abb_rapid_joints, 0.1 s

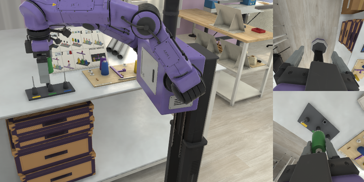R joints 121 -2 -53 71 73 -86 2, 545 -502 1080, 0 1 -100, -49 -87 0, 45. L joints 151 -4 19 63 28 -107 53, 555 114 1288, 0 0 -100, 0 -100 0, 94. Torso joints 824. Base. Camera 532 1013 1689, -29 -83 -48, -95 31 4
T_ROB_R: MoveAbsJ [120.8,-2.0,-53.4,71.5,72.5,-85.8,2.1], vmax, fine, tool0;
T_ROB_R: g_MoveTo 44.6;
T_ROB_L: MoveAbsJ [150.7,-3.8,18.8,62.7,28.2,-107.0,52.5], vmax, fine, tool0;
T_ROB_L: g_MoveTo 94.0;
Set_torso [824.0];
Set_base [0.0,0.0,0.0];

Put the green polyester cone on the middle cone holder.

T_ROB_R: MoveAbsJ [119.8,-2.2,-53.2,71.8,72.4,-84.3,1.4], vmax, fine, tool0;
T_ROB_R: g_MoveTo 34.6;
